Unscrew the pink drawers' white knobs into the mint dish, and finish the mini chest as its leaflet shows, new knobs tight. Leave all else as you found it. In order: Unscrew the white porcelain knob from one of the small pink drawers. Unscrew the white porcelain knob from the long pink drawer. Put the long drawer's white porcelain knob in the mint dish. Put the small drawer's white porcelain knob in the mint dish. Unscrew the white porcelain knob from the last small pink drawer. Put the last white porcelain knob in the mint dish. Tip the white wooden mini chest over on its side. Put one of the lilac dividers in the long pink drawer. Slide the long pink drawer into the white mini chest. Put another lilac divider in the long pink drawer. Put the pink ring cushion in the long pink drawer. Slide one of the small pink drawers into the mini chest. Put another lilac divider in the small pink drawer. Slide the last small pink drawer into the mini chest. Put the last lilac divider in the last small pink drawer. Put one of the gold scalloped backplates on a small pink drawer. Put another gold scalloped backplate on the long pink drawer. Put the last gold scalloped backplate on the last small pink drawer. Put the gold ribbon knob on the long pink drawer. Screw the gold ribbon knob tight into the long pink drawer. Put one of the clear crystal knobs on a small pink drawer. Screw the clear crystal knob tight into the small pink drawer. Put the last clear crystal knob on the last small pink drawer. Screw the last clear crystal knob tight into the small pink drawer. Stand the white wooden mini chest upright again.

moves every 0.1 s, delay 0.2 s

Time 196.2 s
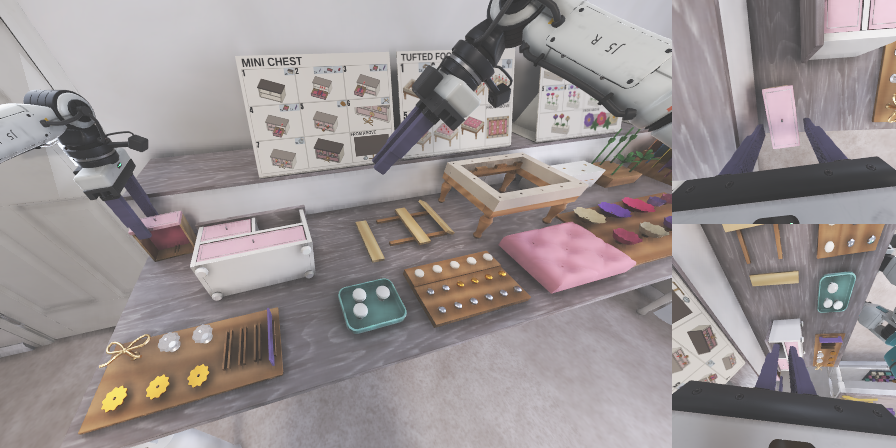C542 R520554352444583502499501400017e598523292 L382596355500600500536500407064e385532279 E500542

L500500500500500500490
L500500500500500500490
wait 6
R505502498500500499500 L500486500
R509503496500500497500 L501471500500499499500
R513504495500500496500 L506458500500495496500
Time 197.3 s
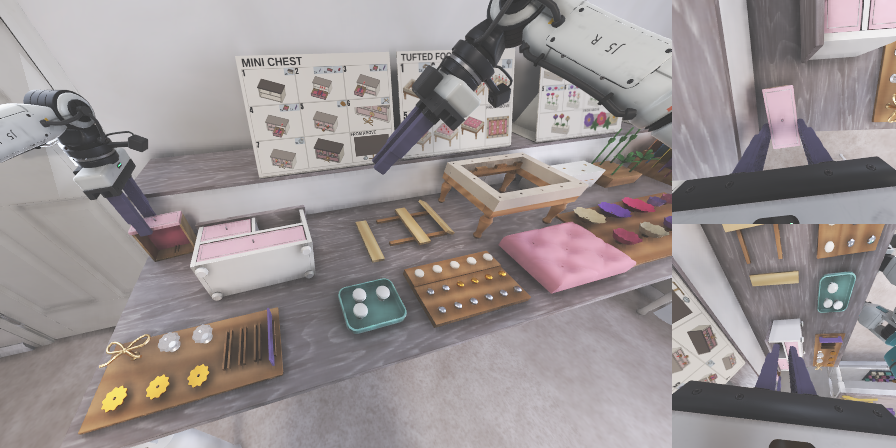C542 R520554352444583501499501400017e598523292 L382595354500600500536500407049e385532279 E500542

R515505496500500496500 L511452499499491493500
R516506495500500495500 L517451499499489491500
R518506493499500495500 L523453499499489491500
R520506492499500494500 L529457498498488491500
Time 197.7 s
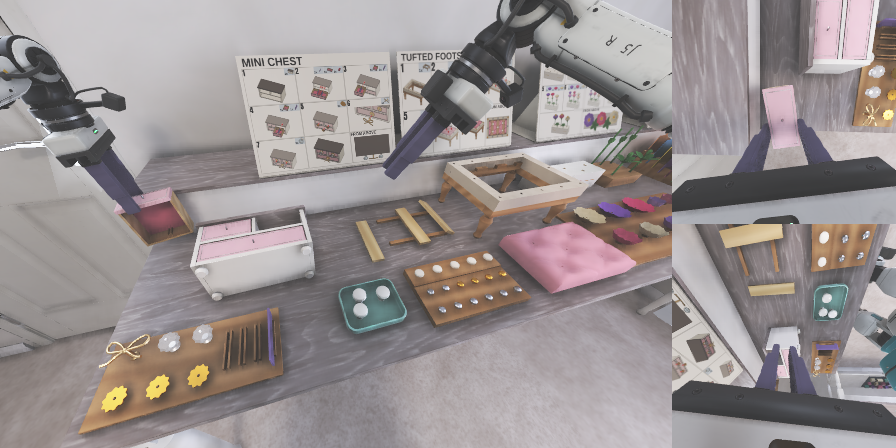C542 R526556350449586502499502400017e600523291 L386576354508600500545496411049e388525281 E500542

R522507492500500494500 L535460498498488491500
R523507492500500494500 L540464498498489491500
R522507492499500493500 L545469498497489491500e510486503
R522507492499500493500 L547474498496489491500
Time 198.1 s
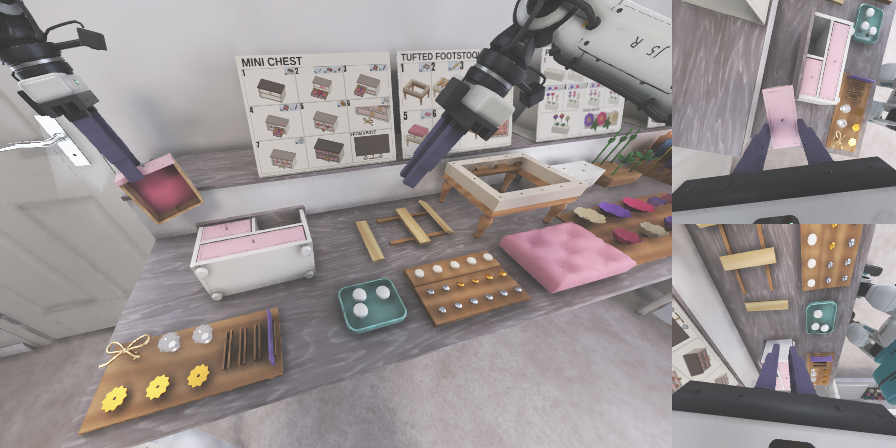C542 R535559347457590502499501400017e605523288 L400557354522598500559487421049e393518283 E500542

R522507492500500493500 L549477497497490491500
R523507492500500493500 L550480497497490491500
R522507492500500494500 L551483497496490490500
R522508492499500494500 L552487497496491490500
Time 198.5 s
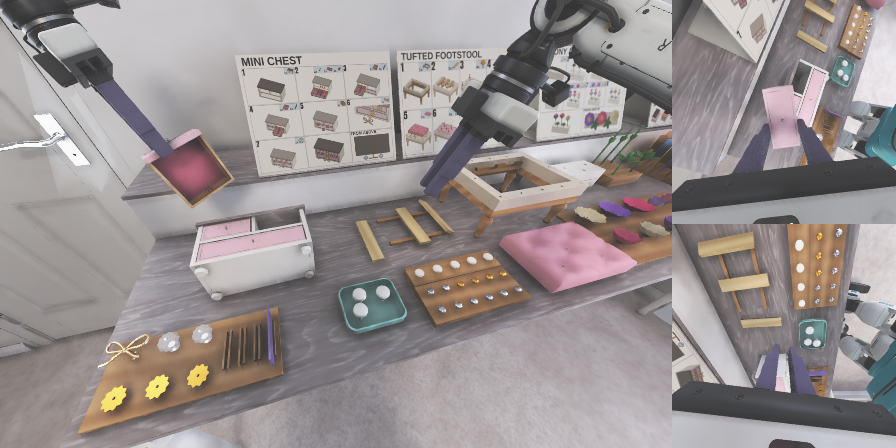C542 R545562343466594501499501400017e609522285 L421546353534594500569475432049e396513284 E500542

R522508492499500493500 L553490497496491491500
R522507491500500493500 L553492497495491491500
R523506491500500493500 L553495497494491491500
R523506492499500493500 L554498497494491491500
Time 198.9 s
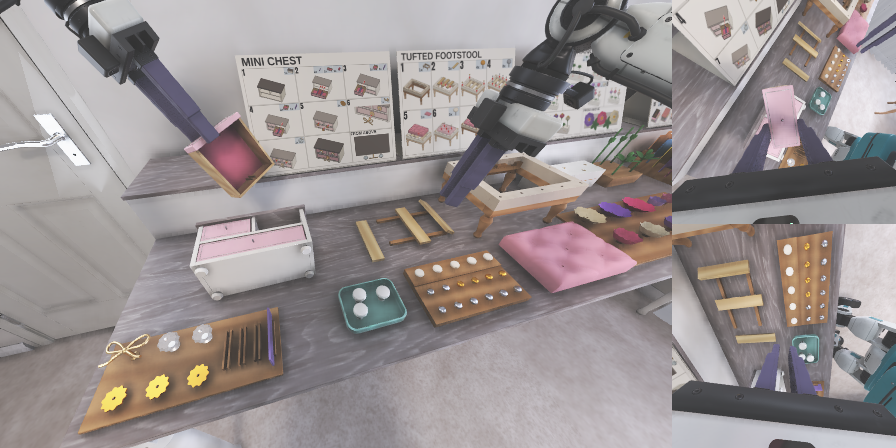C542 R555565340476597501499501400017e613523281 L445540351547588500574461445049e398513285 E500542

R522507492499500494500e507497491 L553501497494490491500e503504504
R522507492500500494500 L553504497494490490500e503507505
R522506492500500493500 L553506497493490489500e503509505
R521506493499500494500 L552511497492490489500
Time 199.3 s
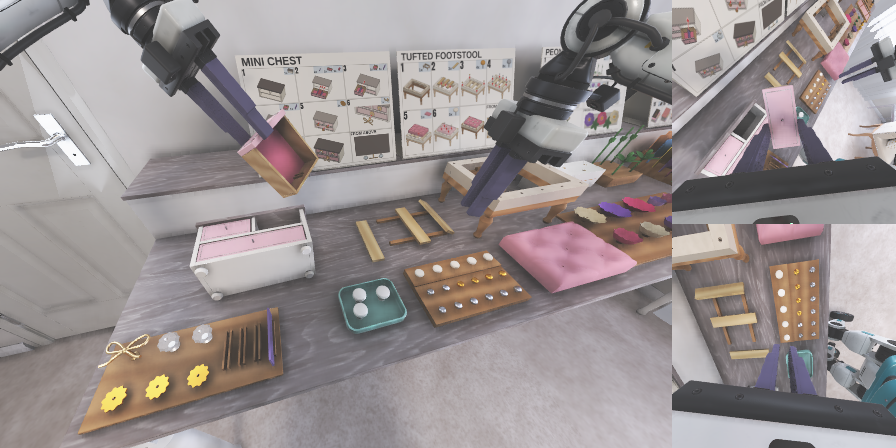C542 R566568336485599500499500400017e617523277 L469540350558581500575447460049e400515288 E500542

R519505493500500494500 L549516498491490489500
R517505494500500495500 L544522498490489487500
R515504495500500496500 L538527498489489487500
R512504495499500496500 L526528500489490488500
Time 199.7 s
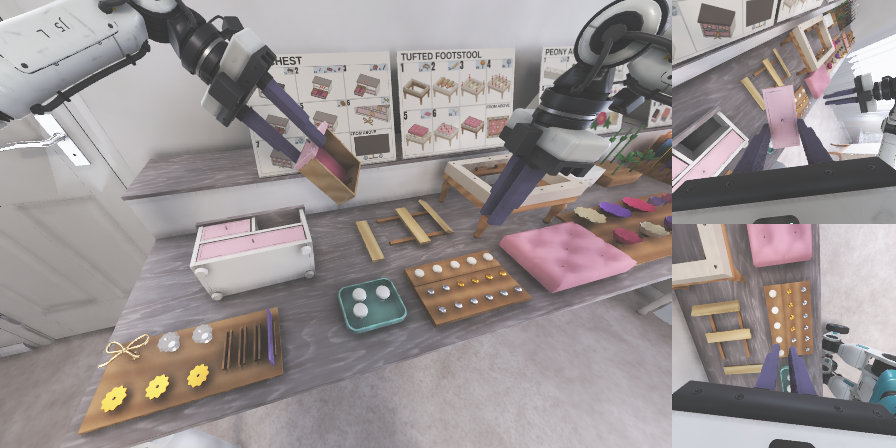C542 R574571333495600501499501400017e620523274 L492546349571570499569430480049e402520291 E500542

R510503496499500497500 L515525500491492490500
R506501498500500498500 L506515501495496494500
hold
L500500500
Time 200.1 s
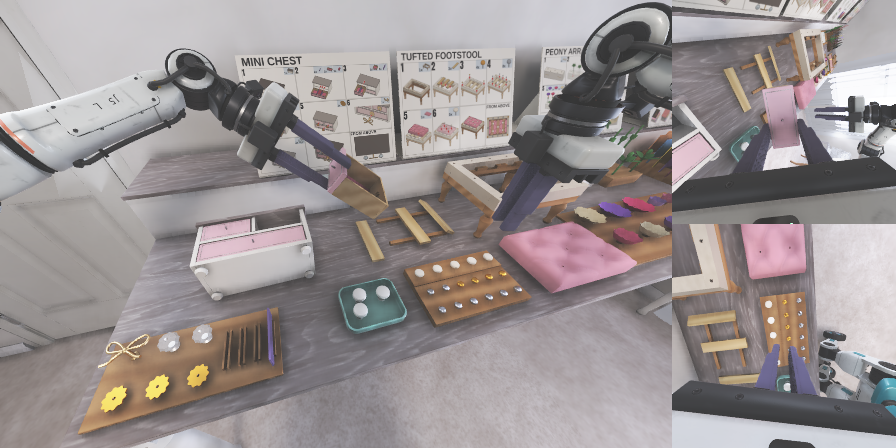C542 R580572331499600500499500400017e622524271 L502557348582558500558418500049e400531291 E500542

hold
B500500501
B500500511
B500500528
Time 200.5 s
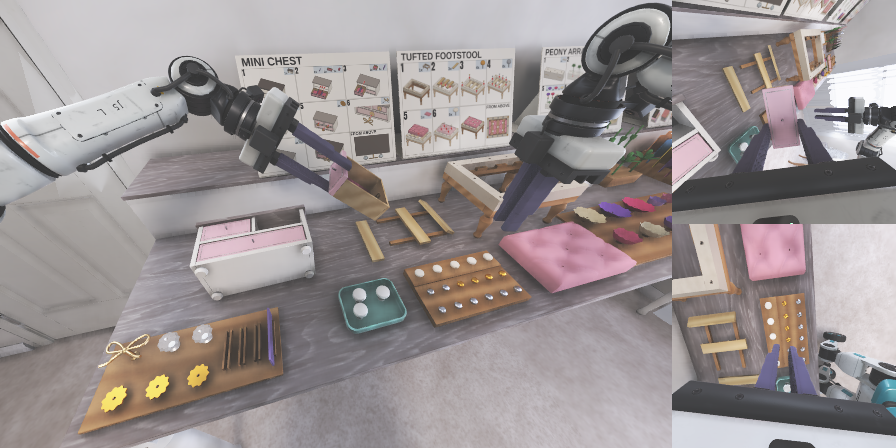C542 R580572331500600500499500400017e622524271 L502557349582557500557418500049e400533291 E500542

R498500500 L498500500 B500500541
B500500542
B500500530
B500500513
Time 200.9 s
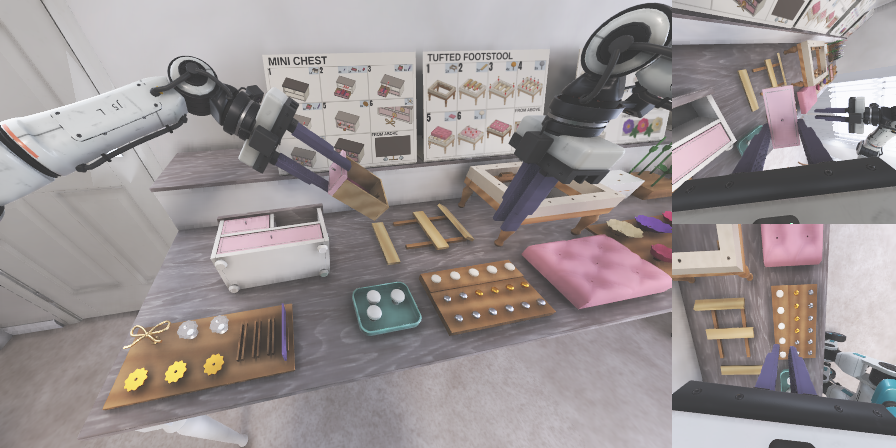C542 R580572331500600500499500400017e623524269 L502557349582557500557418500049e401533293 E500542

R502500500 L502500500
hold
hold
R500500500
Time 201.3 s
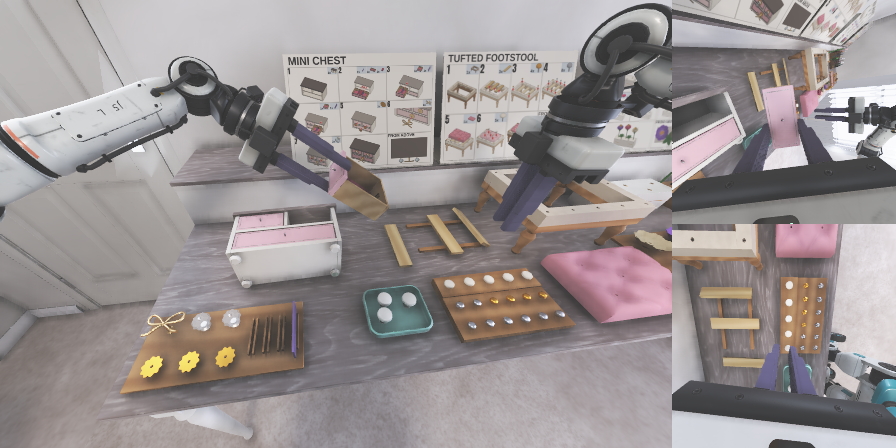C542 R580572331500600500499500400017e622524272 L502558349582557500557418500049e400533291 E500542

hold
hold
R487504496500494500500
R473508492500487500500
R462511489500482500500
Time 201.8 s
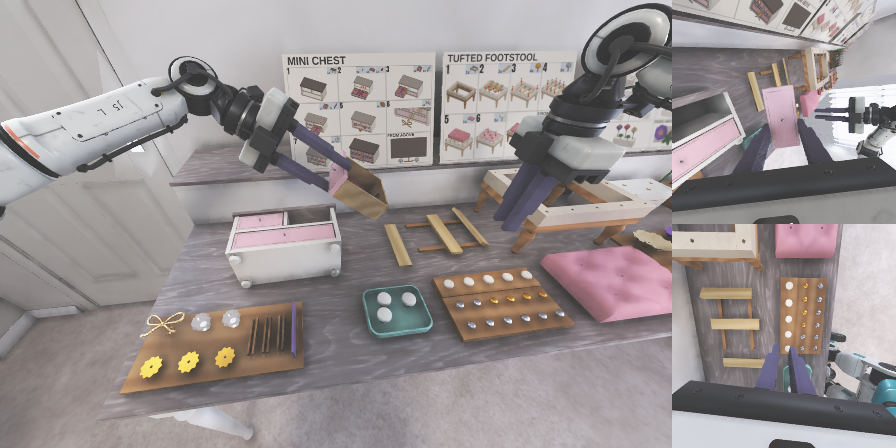C542 R579572331500600500500500400017e622524271 L502558349582557500557418500049e400533291 E500542

R456513487500478500500
R452515486500477500500
R450515485500476500500
R450515485500476501500e479499520
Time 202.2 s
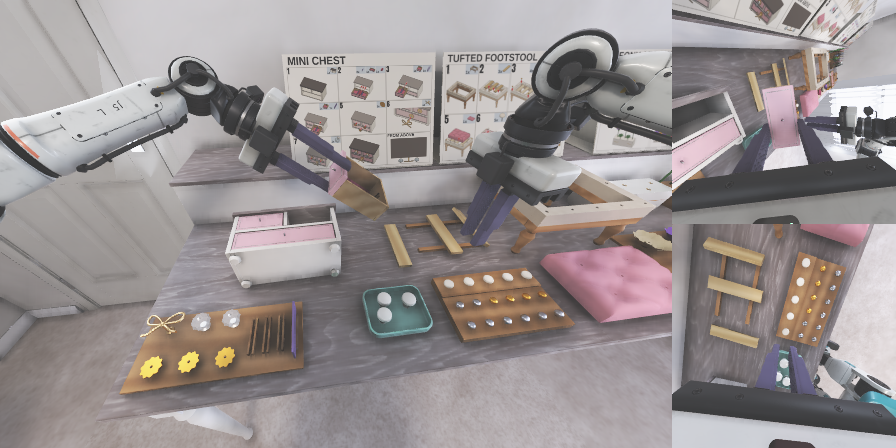C542 R562578325500600500530500405017e618525276 L502558349582557500557418500049e400533291 E500542

R450515485500476501500
R451515485499476500500
R451515486499476500500
R450515486500476501500
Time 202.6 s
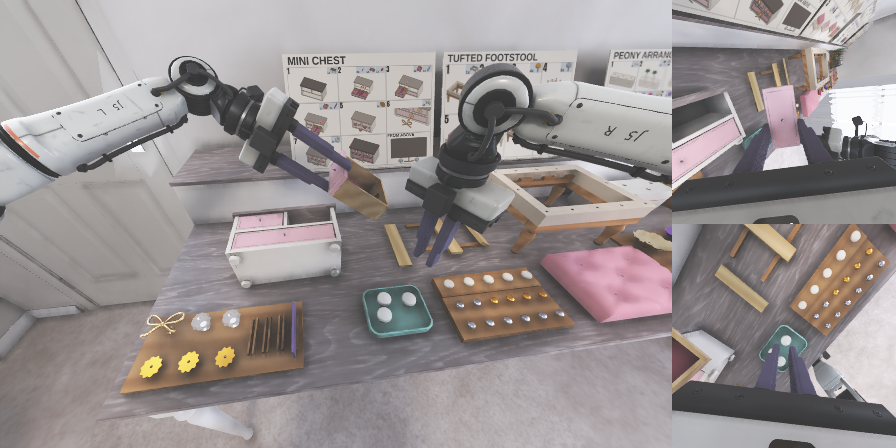C542 R539585318501600500563500422017e609525285 L502558349582557500557418500049e400533292 E500542

R450515485500476501500
R451514485500476501500
R451515485500476501500
R450515486500476501500e455504514
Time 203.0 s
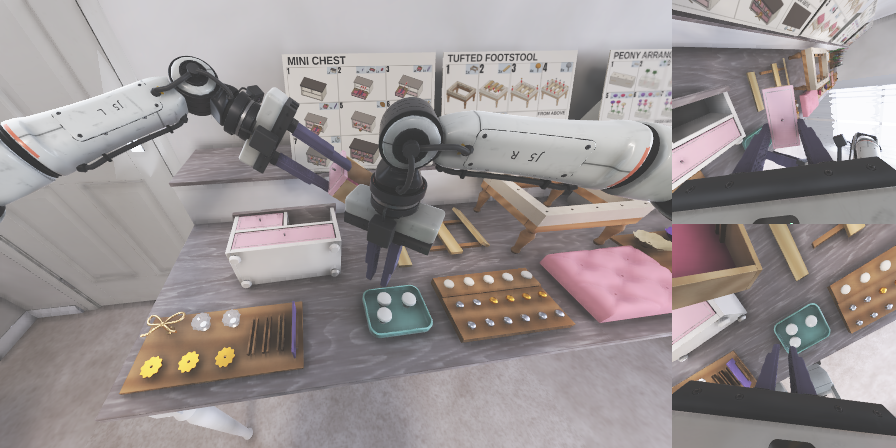C542 R517591312501600500587499451017e593527296 L502558349582557500557418500049e400533291 E500542

R451515485500477500500
R452514485501477501500
R454514486500477501500
R460512489500481501500
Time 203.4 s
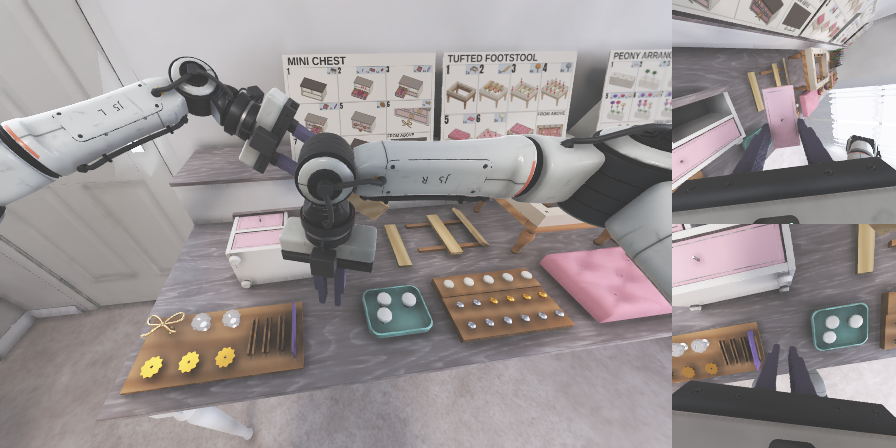C542 R495598305501600500599499486017e572530302 L502558349582557500557418500049e400533291 E500542

R469509492501486501500
R484504495500492501500
R496501498
R500500500
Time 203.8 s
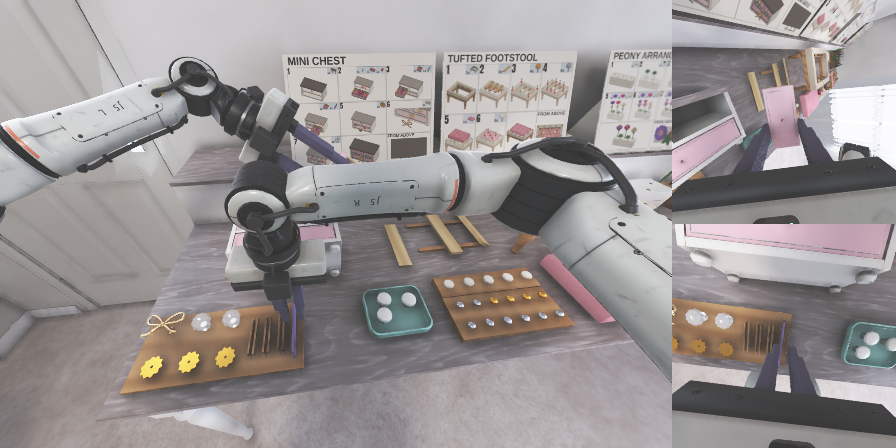C542 R479603300501600500599499513017e555533303 L502558349582557500557418500049e400533291 E500542

hold
hold
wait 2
R500509500
R500518500501500500500
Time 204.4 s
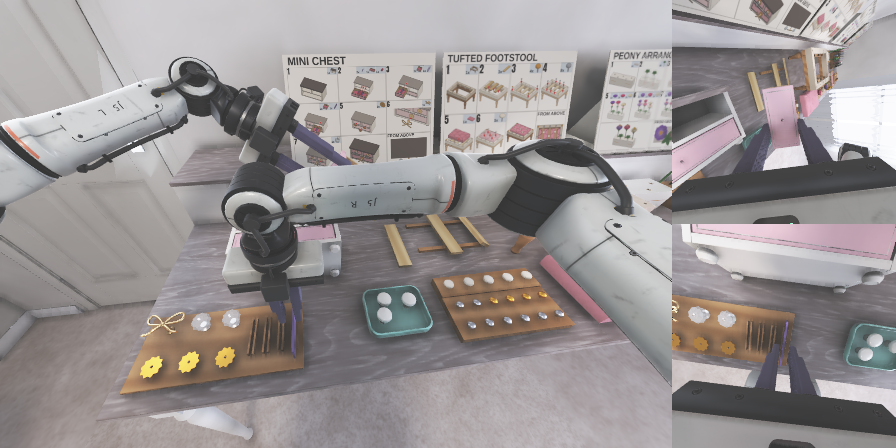C542 R479603300500600500599500513017e554533303 L502558349582557500557418500049e400533291 E500542

R500520501
R499518500
R500517500
R500515500
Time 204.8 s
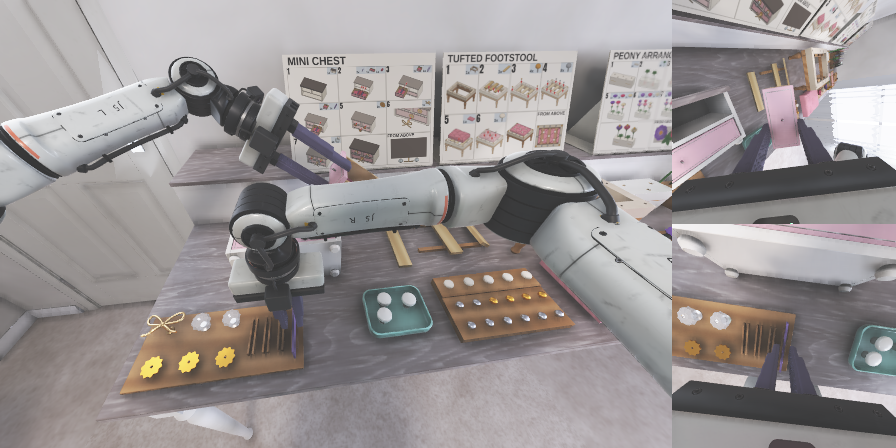C542 R479610300500600500599500513017e554536303 L502558349582557500557418500049e400533291 E500542

R500509501
hold
hold
hold
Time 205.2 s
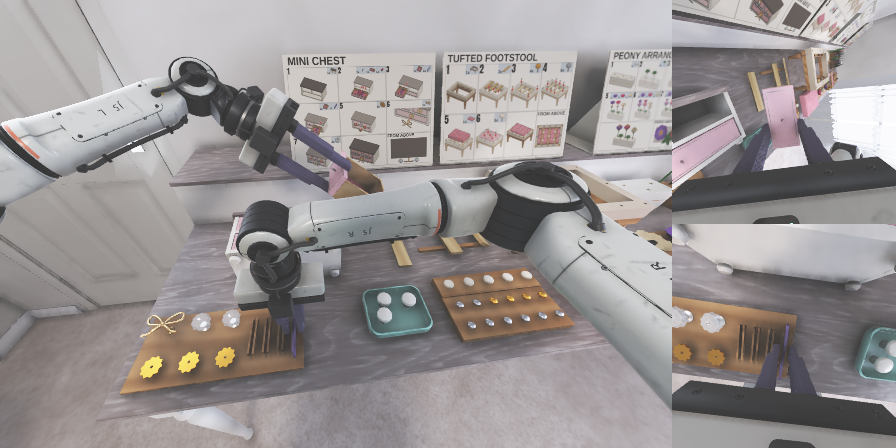C542 R479615300500600500599500513017e554540303 L502558349582557500557418500049e400533291 E500542

R500499500500500500483
hold
R500500500
hold
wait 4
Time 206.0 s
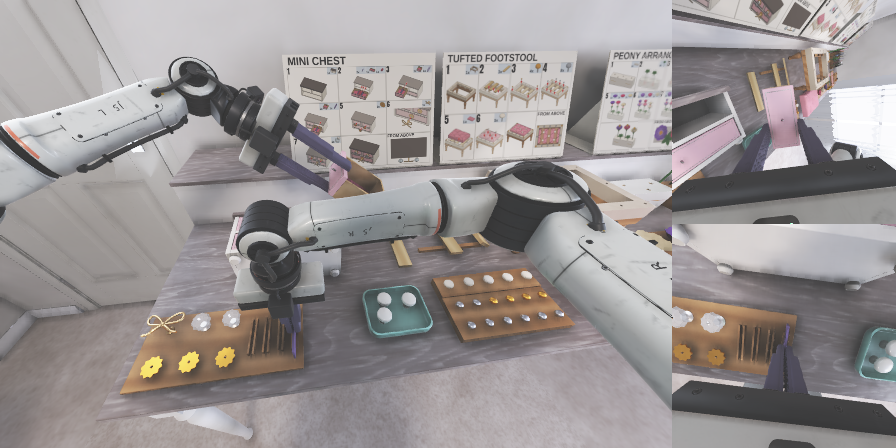C542 R479615300500600500599500513003e554540303 L502558349582557500557418500049e400533291 E500542

R500486499
R500470499
R501460501500502500500
R501456501500504501500
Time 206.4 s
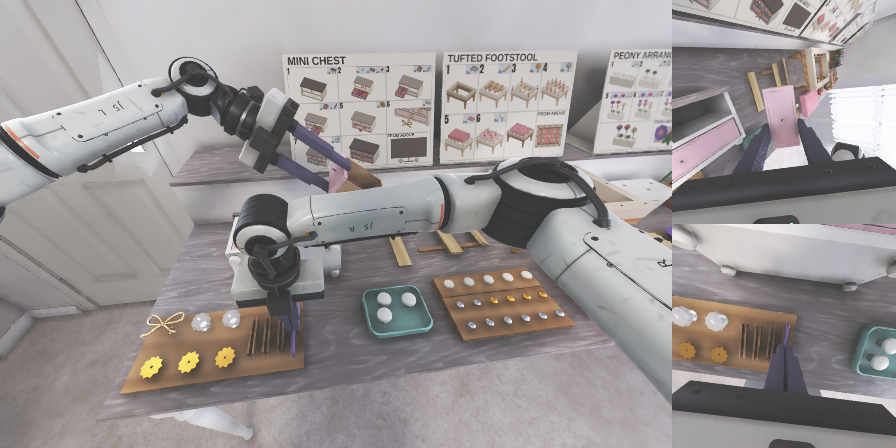C542 R479611300500600501599500513003e554538303 L502558349582557500557418500049e400533291 E500542

R502451502499508503500
R503448503499511504500
R504448506499513504500
R506449508499514504500
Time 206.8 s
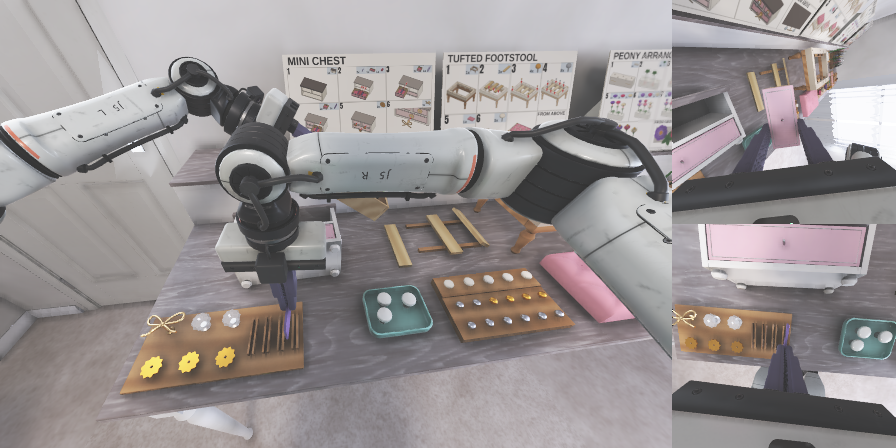C542 R480590301496600500600504504003e556529303 L502558349582557500557418500049e400533291 E500542

R509450511499515505500
R512451514498515506500
R515454518498516506500
R518456521497517506500
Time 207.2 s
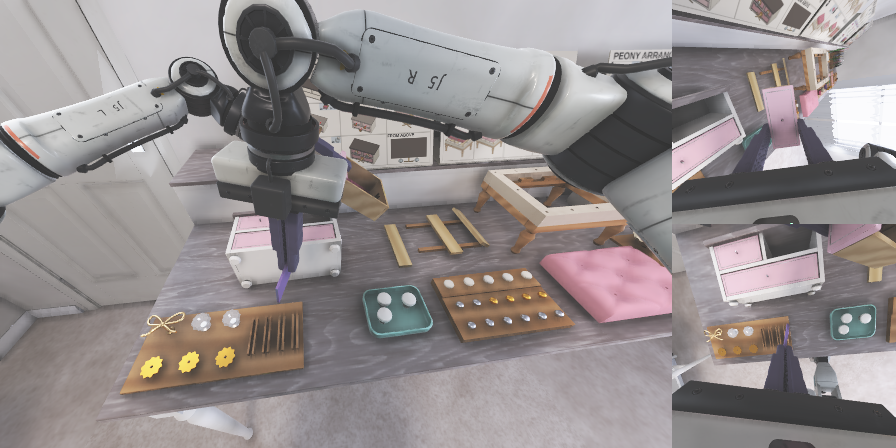C542 R483567305489599501598511482003e562518301 L502558349582557500557418500049e400533291 E500542

R521459524497518506500
R524463527496518506500
R527468530495519507500
R529473533495520507500
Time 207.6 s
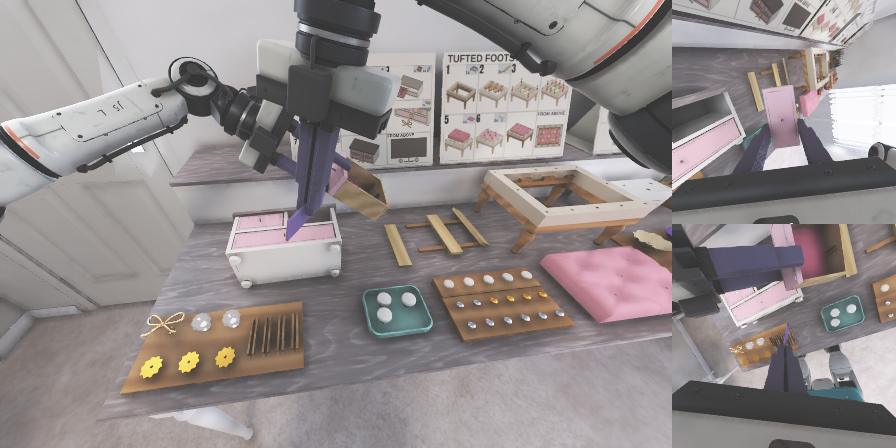C542 R491548315479598500588519456003e571512298 L502558349582557500557418500049e400533291 E500542

R531479535495521507500
R532484536494522508500
R533491537492523508500
R534498538491524509500
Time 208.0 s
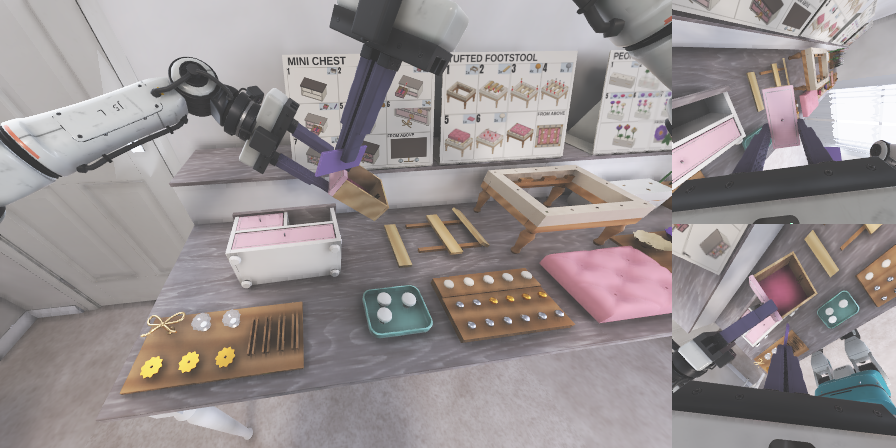C542 R505536330468595500567522429003e580510296 L502558349582557500557418500049e400533291 E500542

R533508538489526510500e518510497
R530516535487527510500
R521527527485528511500
R510536519485526511500
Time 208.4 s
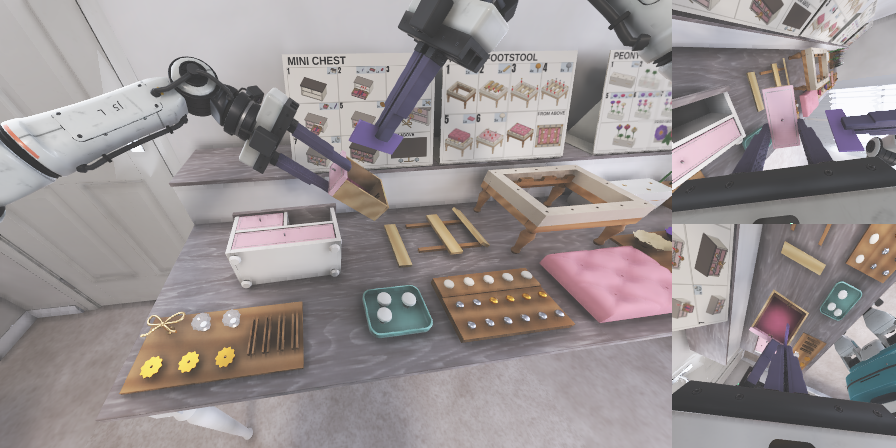C542 R519537347454589499531515406003e587513294 L502558349582557500557418500049e400533291 E500542

R498534510491516507500
R489526503
R490514500
R496505499500500500500
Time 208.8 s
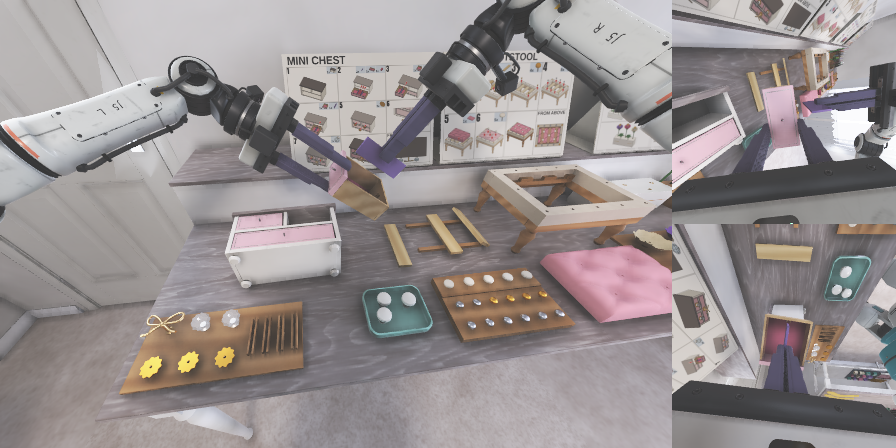C542 R522551354443582500500500400003e595524294 L502557349582557500557418500049e400533291 E500542

hold
hold
R500499500
hold
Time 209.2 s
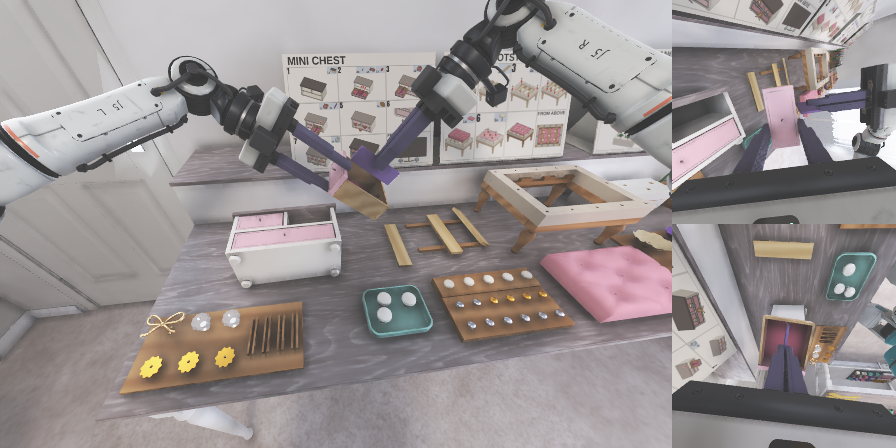C542 R520554354443582500500500400003e595526294 L502557349582557500557418500049e400533291 E500542

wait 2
R498504499500500499508
R496507499
R496507499
R497504499
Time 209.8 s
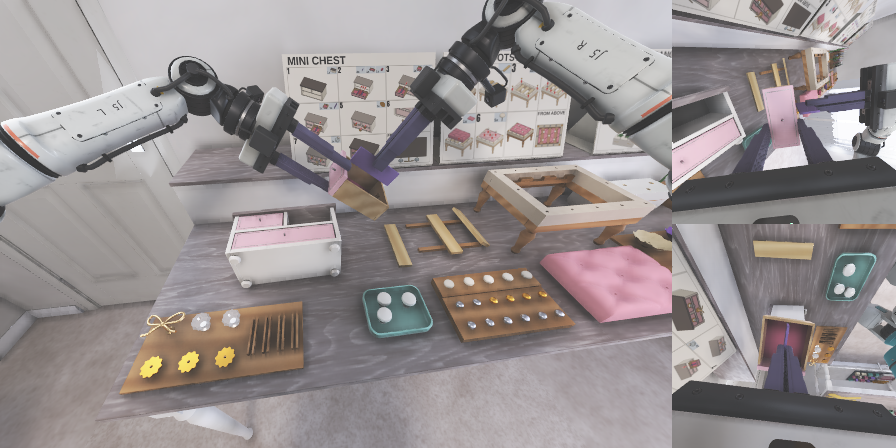C542 R520555354444583500500500400003e595526294 L502557349582557500557418500049e400533291 E500542

R498502500
R497501500
R497502500
R497504500500500501500
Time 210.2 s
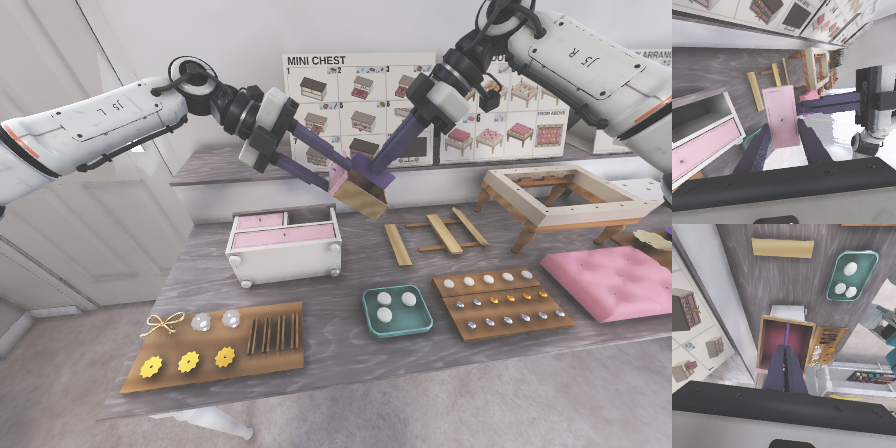C542 R518556353444583500500500400003e595527295 L502557349582557500557418500049e400533291 E500542

R498505500500500503500
R499505500500500504500
R499504500500500503500
R498503500500500502500
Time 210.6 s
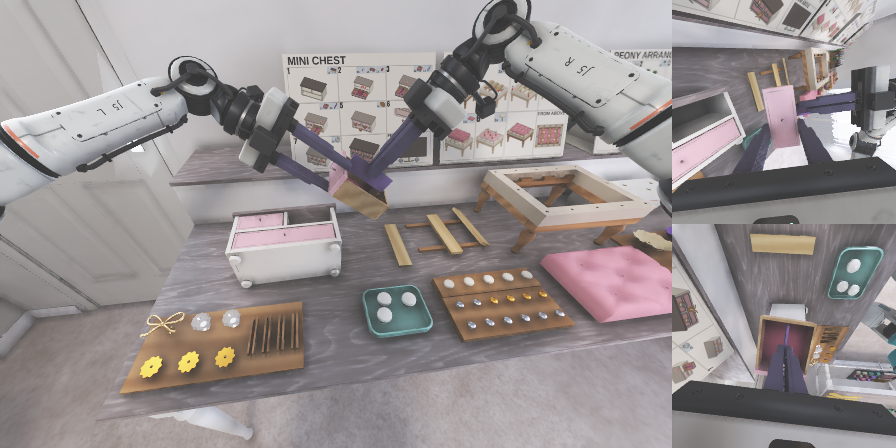C542 R517558353442581500500500400003e595529295 L502557349582557500557418500049e400533291 E500542

R499501499
R499500498500500501500
R499500498
R499501498
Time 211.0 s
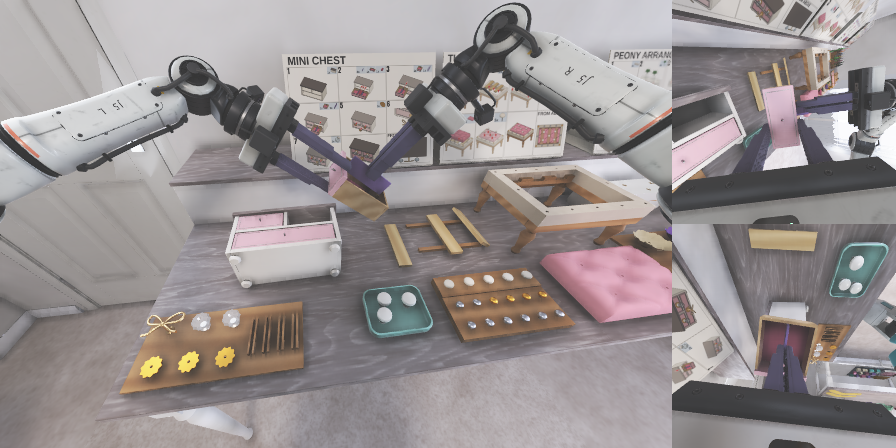C542 R517559353440580500500500400003e597530294 L502558348582558500558418500049e400532291 E500542

R500501498
R500501498499501501500
R499501500500500501500
R498501501501498500500
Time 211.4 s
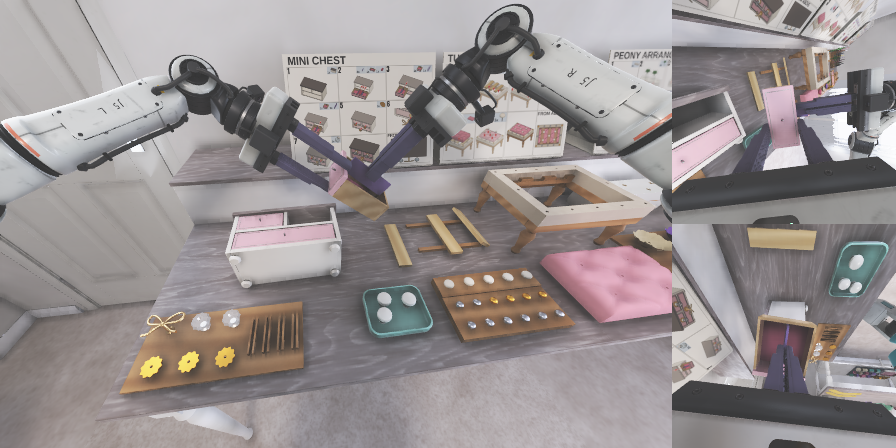C542 R517559353439579500500500400003e597531294 L502557348582558499558418500049e400532292 E500542

R498502501500499498500
R499501501500500497500
R499501501
R499501501499501498500
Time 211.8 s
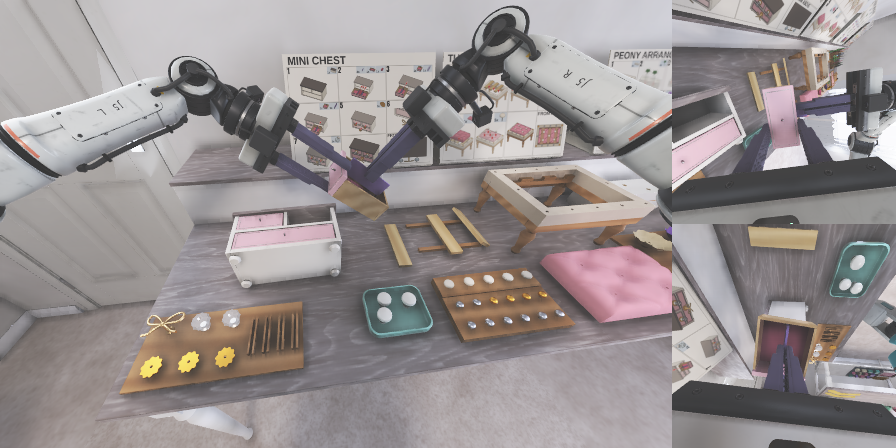C542 R516560353440580500501500400003e597531294 L502558349582558500558418500049e400533291 E500542

R499501501499502499500
R499501502499503499500
hold
R500500502499502499500
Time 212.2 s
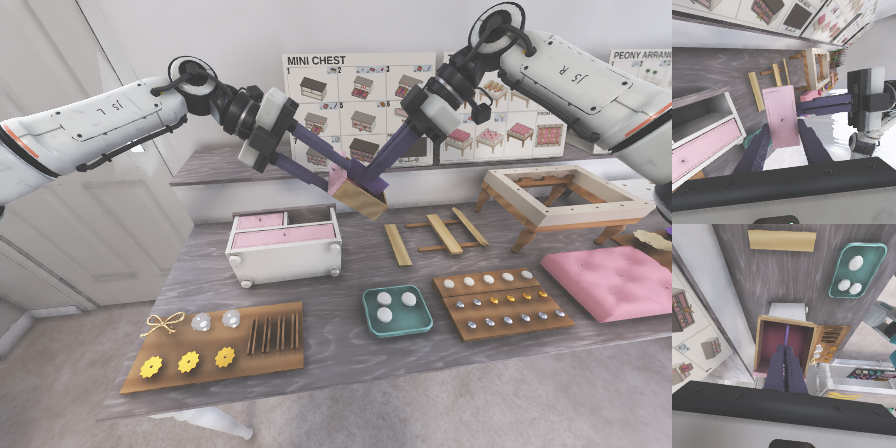C542 R516560353441581500499500400003e596530295 L502558349582558500558418501049e400533291 E500542

R500500501499501499500
R500501500500500499500
R499501499502499499500
R499501499502499498500
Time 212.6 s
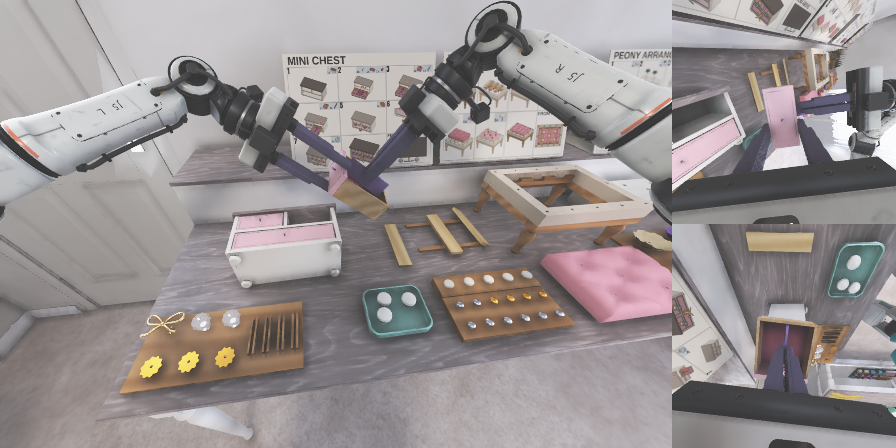C542 R516560353443582499498498400003e595529295 L502557349582557500557418500049e400533291 E500542

hold
R500500500500499500500
hold
hold
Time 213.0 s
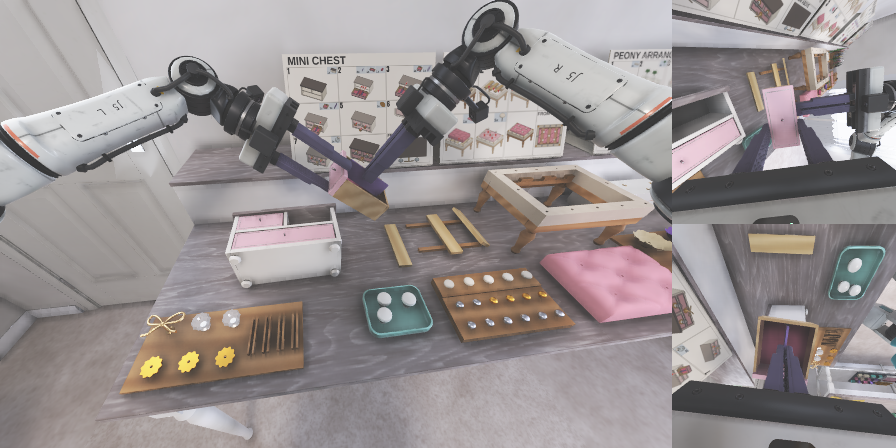C542 R515561353444583500499500400003e595529295 L502557349582557500557418500049e400533291 E500542

R498502500
R496505500
R495508499
R494508499
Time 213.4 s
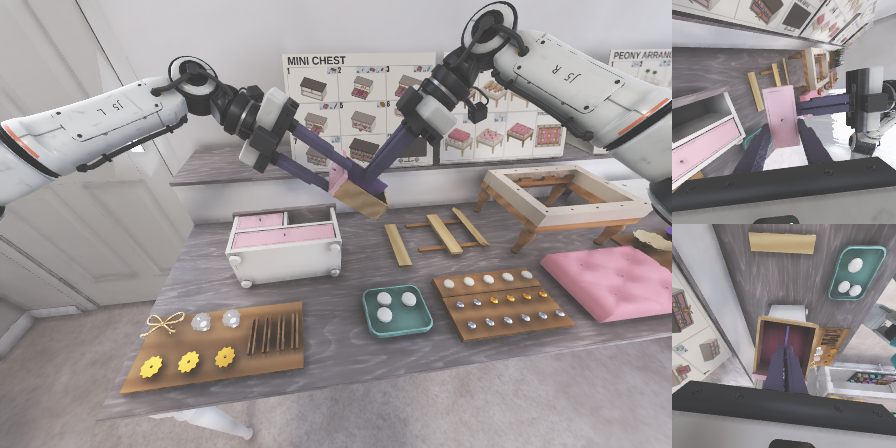C542 R515561353444583500500500400003e594529295 L502557349582557500557418500049e400533291 E500542

R495507500
R496505501
hold
R500501500
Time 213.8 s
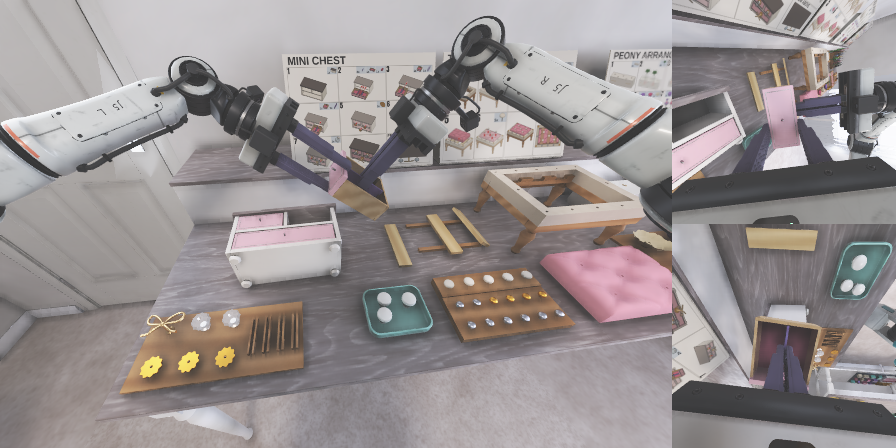C542 R513564353444583500500500400003e594531296 L502557349582557500557418500049e400533291 E500542

hold
R500500500
R500500500500500500514
hold
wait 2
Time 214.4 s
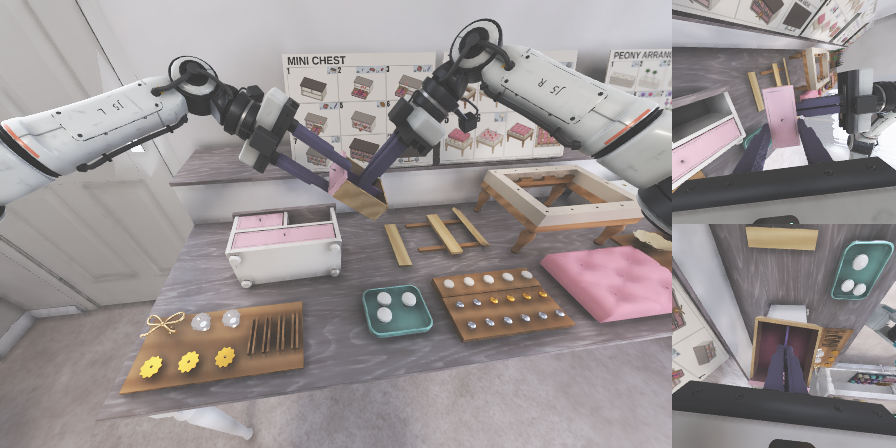C542 R512565353444583500500500400003e594531296 L502558349582558500558418500049e400532291 E500542

hold
hold
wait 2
R507489500
R515478500
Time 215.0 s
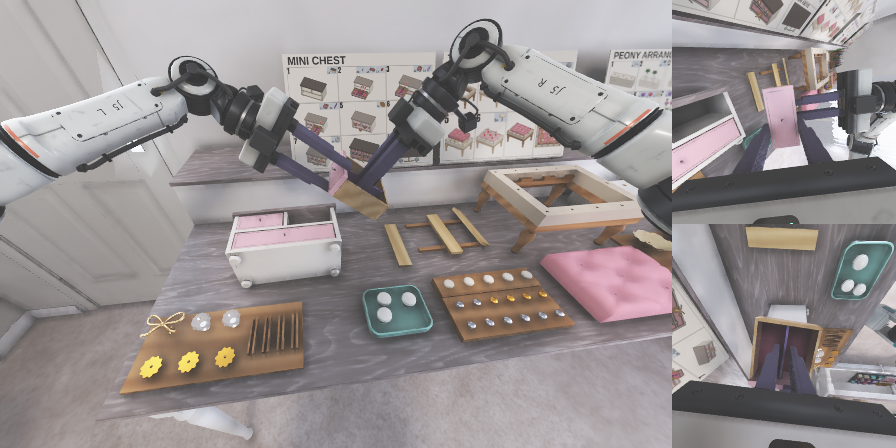C542 R512565353444583500500500400017e594531296 L502557349582557500557418500049e400533291 E500542

R518473499
R516476499
R509486500
R503496500
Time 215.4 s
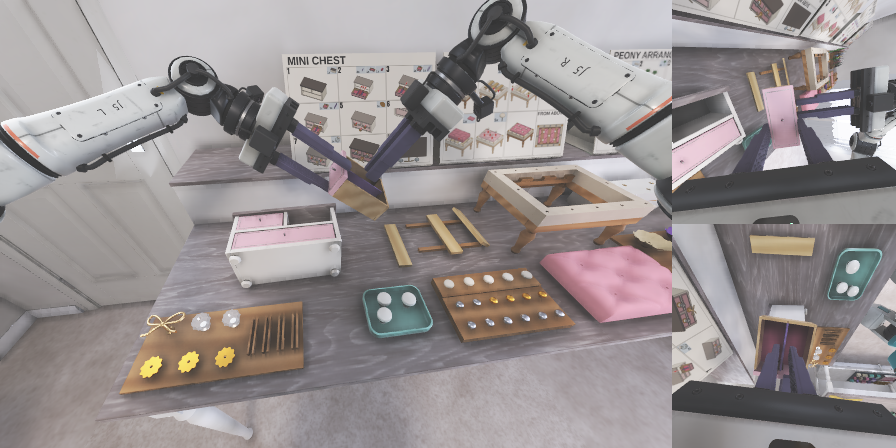C542 R518557353444583500500500400017e595528295 L502557349582557500557418500049e400533291 E500542

hold
hold
B500500499
B500500489
B500500472
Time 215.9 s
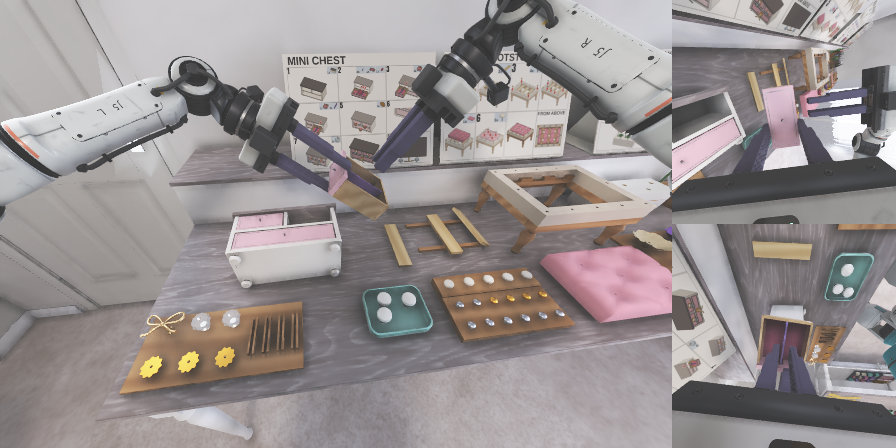C542 R520553353444583500500500400017e595526294 L502558349582557500557418500049e400533291 E500542

L502500500 B500500460
R502500500 B500500458
B500500468
B500500486
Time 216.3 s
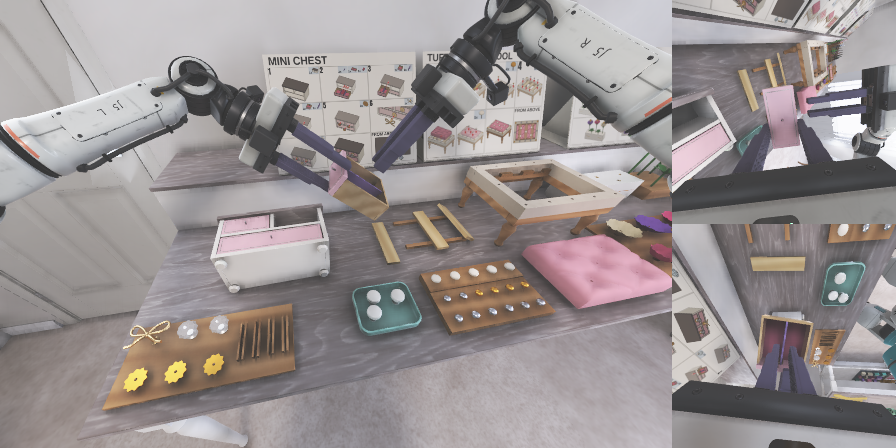C542 R520553353444583500500500400017e595526294 L502557349582557500557418500049e400533292 E500542

R498500500 L498499500
hold
hold
hold
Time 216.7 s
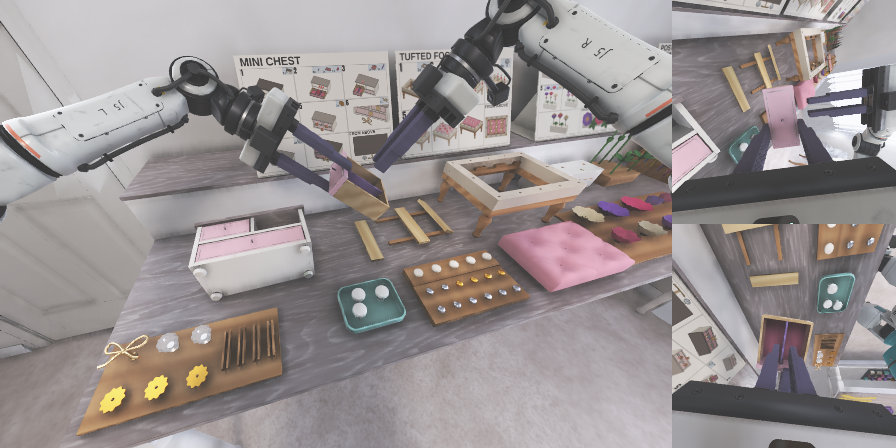C542 R520553353444583500500500400017e595526294 L502558349582558500558418500049e400533292 E500542

R506502498500500498500 L495499502493495505500
R512504495500500496500 L489498504485488510500
R518506493500500495500 L485497505480483514500
R520507492500500495500 L481498505477478518500
